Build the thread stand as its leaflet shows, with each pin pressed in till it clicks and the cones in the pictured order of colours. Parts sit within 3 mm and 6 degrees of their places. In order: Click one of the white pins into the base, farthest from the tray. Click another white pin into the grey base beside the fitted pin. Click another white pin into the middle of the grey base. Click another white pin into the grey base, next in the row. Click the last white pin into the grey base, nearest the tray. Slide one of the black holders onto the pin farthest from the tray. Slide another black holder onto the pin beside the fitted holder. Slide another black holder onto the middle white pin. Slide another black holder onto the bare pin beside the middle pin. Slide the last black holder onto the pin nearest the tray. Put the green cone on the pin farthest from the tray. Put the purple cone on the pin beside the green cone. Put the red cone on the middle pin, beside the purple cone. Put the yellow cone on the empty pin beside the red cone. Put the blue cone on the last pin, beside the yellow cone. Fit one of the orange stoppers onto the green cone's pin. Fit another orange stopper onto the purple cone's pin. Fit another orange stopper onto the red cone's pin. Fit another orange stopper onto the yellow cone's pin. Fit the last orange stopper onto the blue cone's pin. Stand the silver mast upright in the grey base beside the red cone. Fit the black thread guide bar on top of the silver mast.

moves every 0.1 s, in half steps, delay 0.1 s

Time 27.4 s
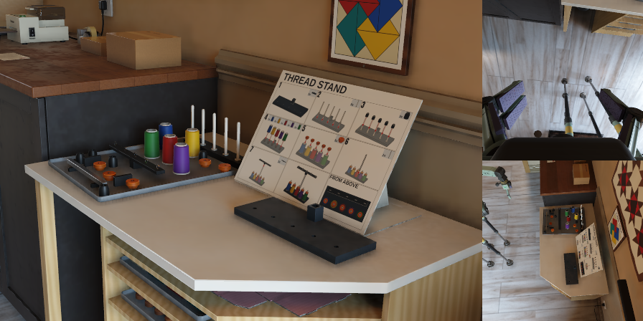C518 R321563615500600500570500429120e238523587

hold
B502498500
B508493500
B516486500
B525479499
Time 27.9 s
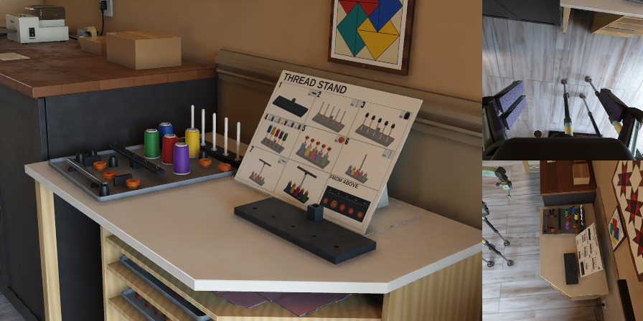C518 R325563615500600500570500429120e242523587

B532472499
B537468499
B541464499
B544462499
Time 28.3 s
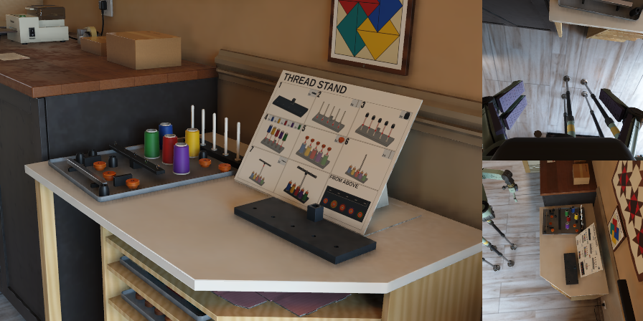C518 R346563616500600500570500428120e263523589

B545461500
B545461500
B543462499
B539465499
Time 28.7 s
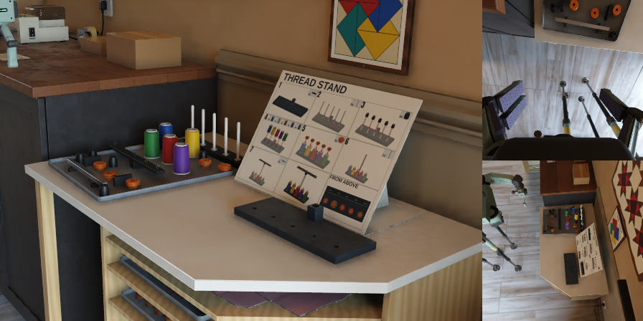C518 R373563618500600500570500428120e289523590

B535469499
B530474499
B523480499
B515487500
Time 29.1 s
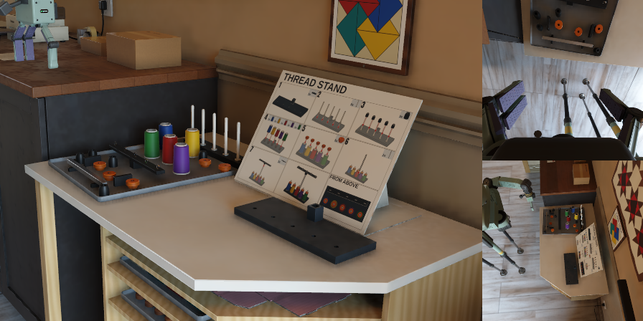C518 R391563619500600500570500428120e308523591

B507494500
hold
hold
hold
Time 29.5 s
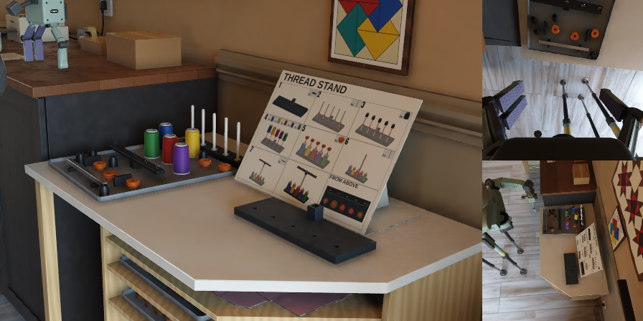C518 R393563619500600500570500428120e310523591

hold
R524506509500500500460
R548510520502500499460
R572516529503500497460
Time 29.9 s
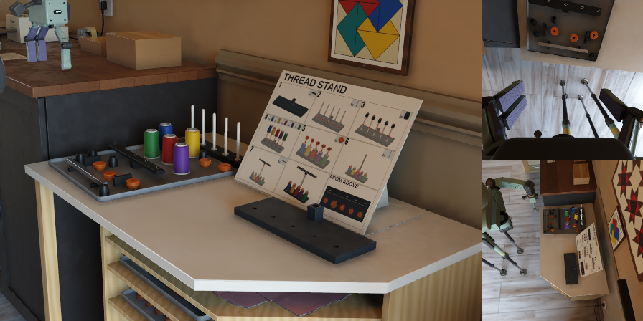C518 R398564621500600500570500428120e314522595

R591520536504500494500e562486556
R599522539509500491500e566506565
R601522540512500488500e566530569
R604522541513500485500e566528560
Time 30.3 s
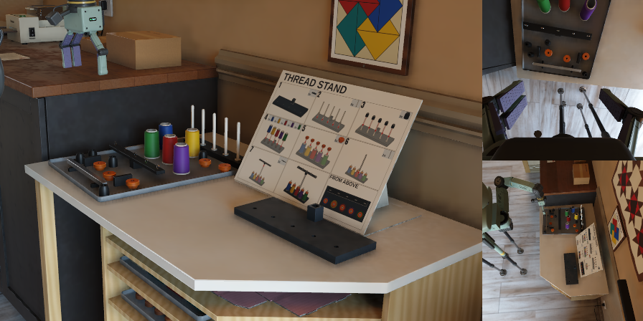C518 R419569629505600505569500428115e328523610

R601522540514500487460
R601520540514500487460
R599520541513500485460
R601522540513500485460
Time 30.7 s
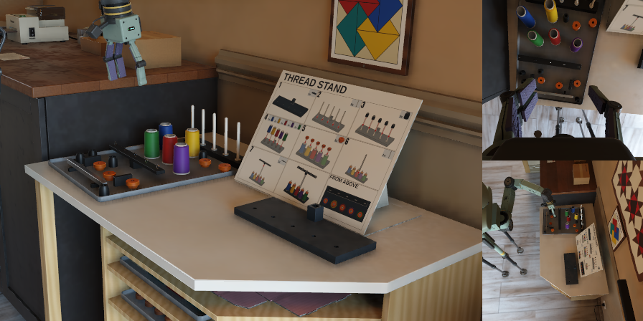C518 R441573638514598514569500428080e344525620

R604522541513500485460
R599520541513500485460
R599520541513500485468
R601522540513500485500
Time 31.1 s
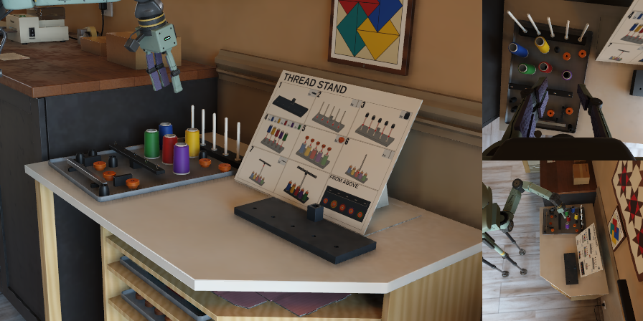C518 R464578647523595522569500428044e360528626

R604522541513500485500
R604522541513500485500
R602522542514500487500
R598524542512500488500
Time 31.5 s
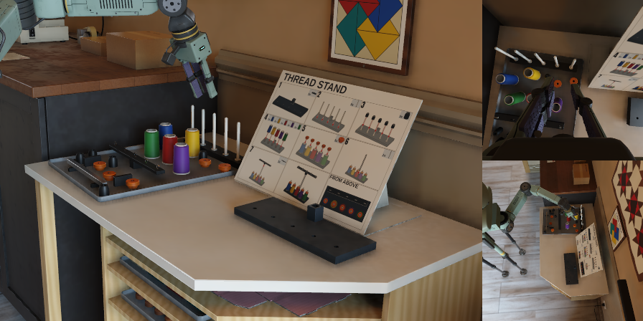C518 R486583657531590531569500428030e377533629

R591530538509500490500
R572542529506500493500
R548548518505500496500
R525544511
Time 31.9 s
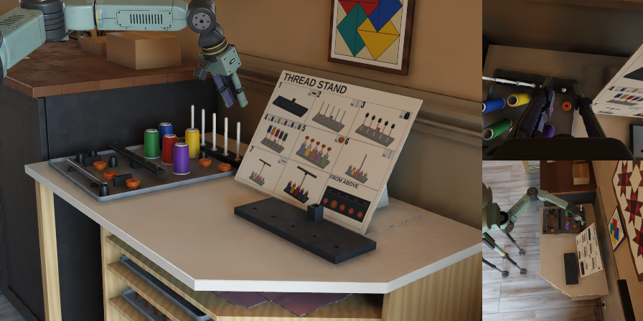C518 R502592663535587534569500428030e391539629

R509536505
R499520503
hold
hold
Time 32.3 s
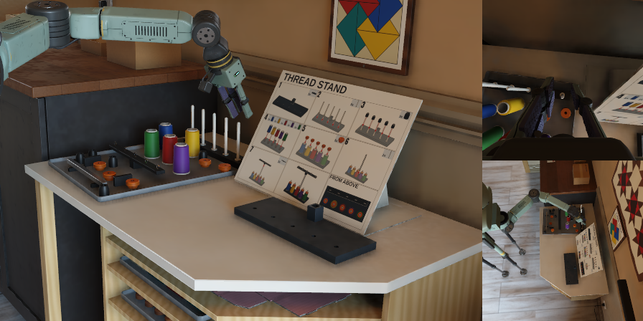C518 R503597664536587535569500428030e392542630

hold
hold
R500516500
R499532498
R499540498
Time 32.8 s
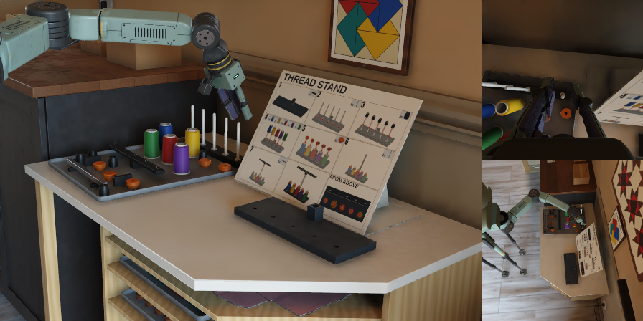C518 R503600663536587535569500428030e392543630

R498540501
R498540501
R500540500
R502534499
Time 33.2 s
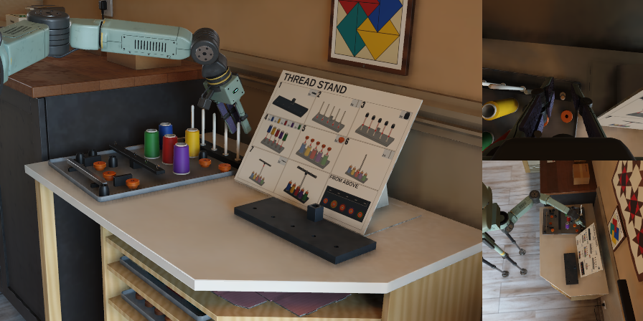C518 R503609663536587535569500428030e392547630

R500526500
hold
R500502500
hold
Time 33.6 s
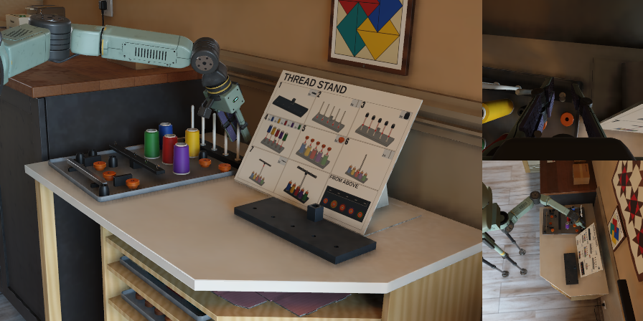C518 R503612663536587535569500428030e392549630

R500500500
hold
hold
R500500500500502500470
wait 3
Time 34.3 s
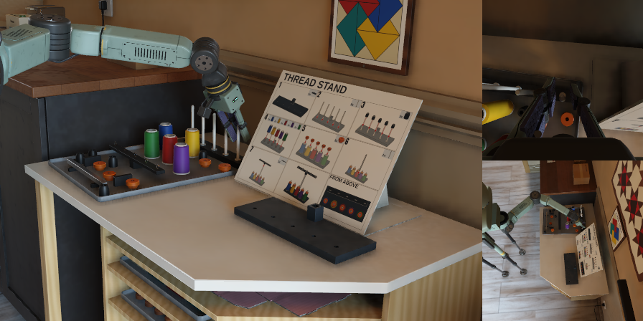C518 R503612663536587534569500427017e392549630

hold
hold
hold
hold
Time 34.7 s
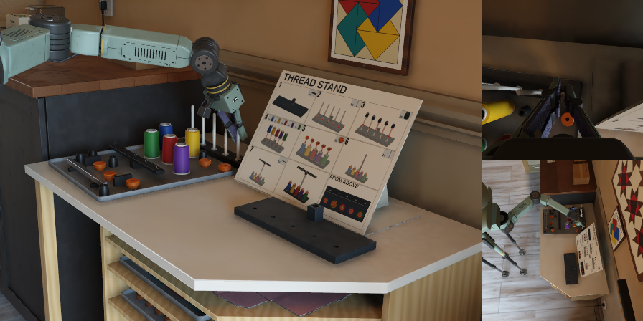C518 R503612664536587535569500427006e392549630

R502490499
R500470500
R499454492
R497446477
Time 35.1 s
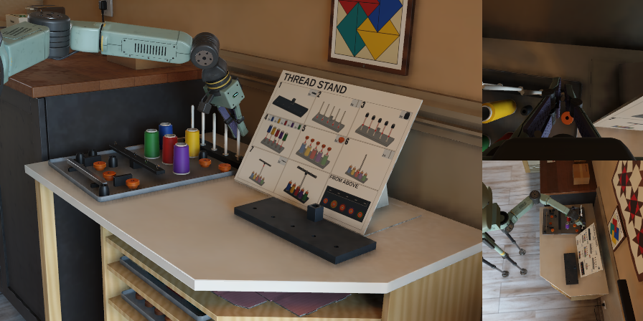C518 R503607663537587534569500427006e391546630

R494454452
R492468423
R488482405e490480498
R488492400e495486498
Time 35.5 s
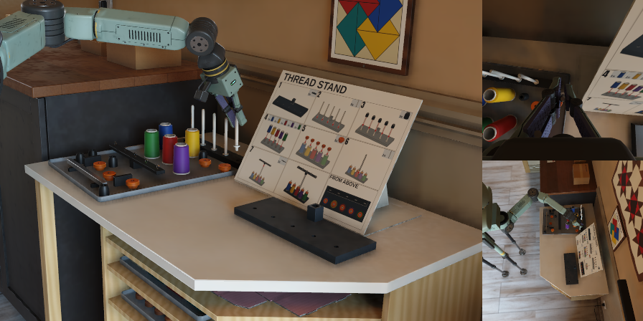C518 R501599648537586535569500427006e388540630

R490498395500502500500e503486497
R496498392e514488496
R504498391498504501500e530488493
R509498393
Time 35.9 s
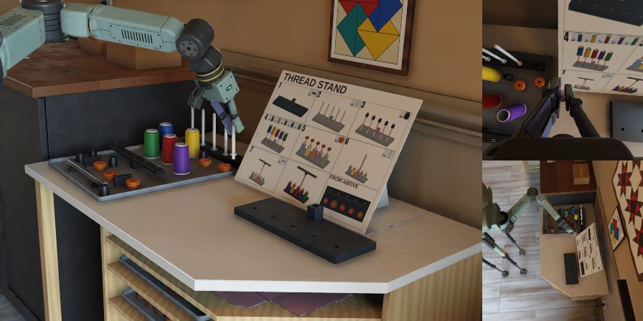C518 R500598624537586534568500426006e391537629

R517498396
R524498397498502501500
R530498401
R537498402500504500500
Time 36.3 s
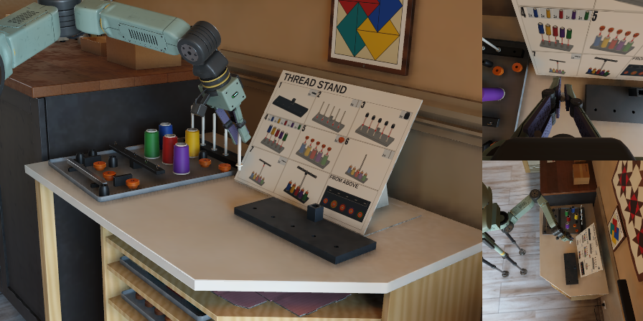C518 R505598602537587533567500426006e404534625

R544496403
R550496410500502500500
R554496410e585506455
R559498410500502500500
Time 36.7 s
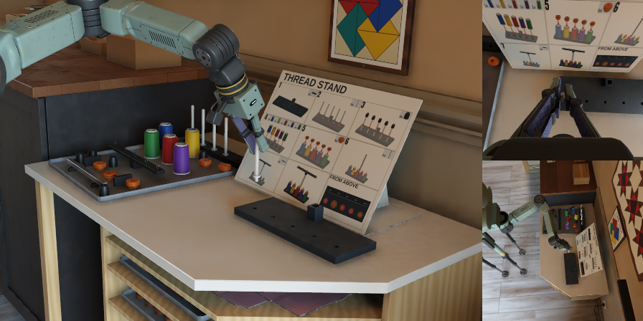C518 R516597581538587533565500424006e423534616

R558498415500504500500
R558496415
R560496414499502498500
R559498417499502498500
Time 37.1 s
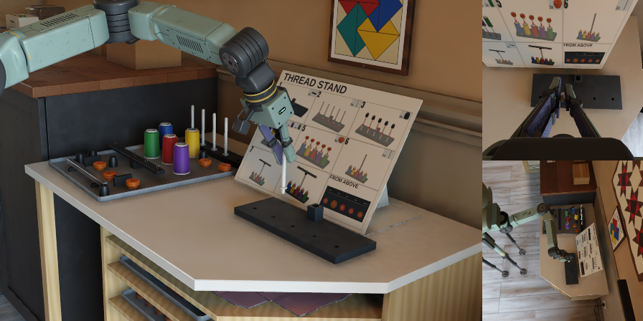C518 R530596562538587532564501423006e440534603

R559496417499504498500
R560496414
R559500417
R557508417
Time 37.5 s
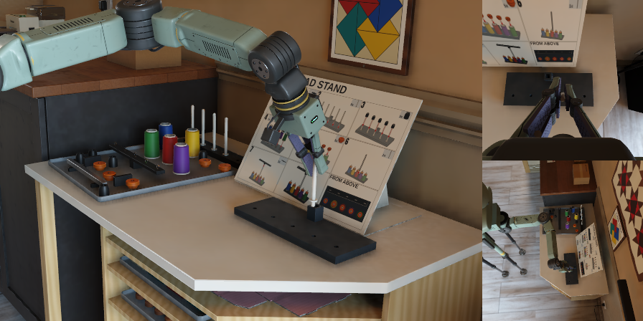C518 R543596543538587531563500422006e454536586

R549520432
R532538455e528536455
R518544477499502498500e516532477
R507540492e507520492
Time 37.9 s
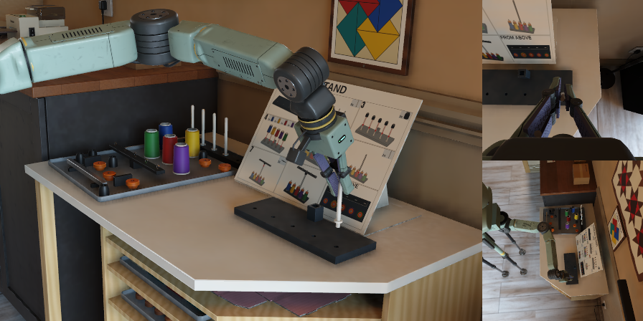C518 R551603532539587531563500422006e461542574

R502526499e501512502
R498512501e503510501
R499502503
hold
